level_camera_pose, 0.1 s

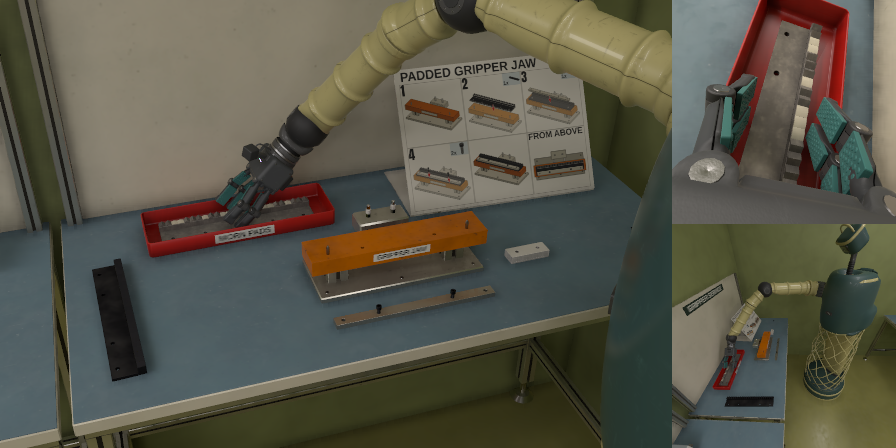R -216 896 1415, -67 71 -22, -31 0 95, 64. Camera 936, 0 55 84, 100 1 0
R446724604433571478469500595064

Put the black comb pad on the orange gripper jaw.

R446715604433571479471500596064
